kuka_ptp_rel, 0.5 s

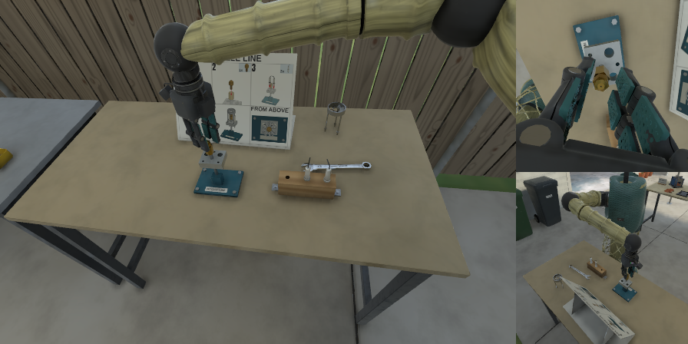R joints 110 10 72 79 -68 -80 -148, 800 138 191, 0 0 -100, 54 -84 0, 29. Torso joints 623. Base. Camera 279 147 626, 63 -17 -76, -34 -94 -8

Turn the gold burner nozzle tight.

PTP_REL {A1 0.00, A2 0.00, A3 -0.02, A4 -0.03, A5 0.01, A6 0.02, A7 0.09}
GRIP(0.0)
